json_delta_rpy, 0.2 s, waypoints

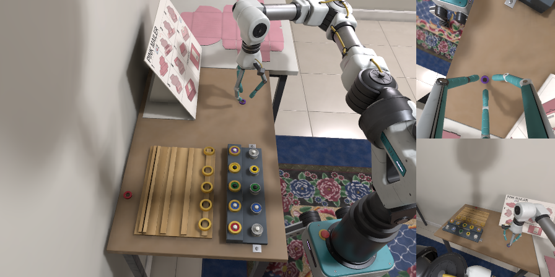R 384 -460 50, 0 1 -100, 97 -26 0, 37, tips 0 -25 200, 22 13 200, -21 12 200. Camera 651 394 907, -10 -61 -79, -99 14 2

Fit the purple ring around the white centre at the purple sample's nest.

{"arm": {"position": {"x": -0.5, "y": -8.9, "z": -12.4}, "rotation": {"roll": -0.6, "pitch": -0.2, "yaw": -0.7}, "thumb": {"thumb_x": 0.0, "thumb_y": -0.1, "thumb_z": 0.1}, "index": {"index_x": 0.5, "index_y": 0.1, "index_z": -0.1}, "middle": {"middle_x": -0.5, "middle_y": 0.4, "middle_z": 0.1}}}
